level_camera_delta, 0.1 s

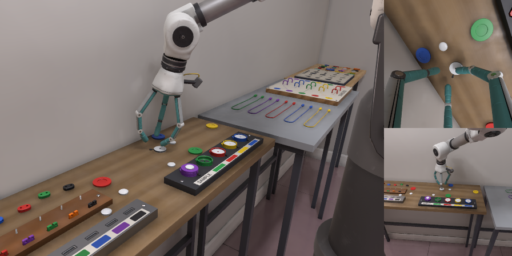R -81 342 813, -20 97 13, -5 13 -99, 40, tips 0 -27 200, 22 13 199, -22 13 200. Base. Camera 374, 2 35 93, 100 -6 0

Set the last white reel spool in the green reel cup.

R500482499498476489501t500500500i501500500m499500500 B500500500
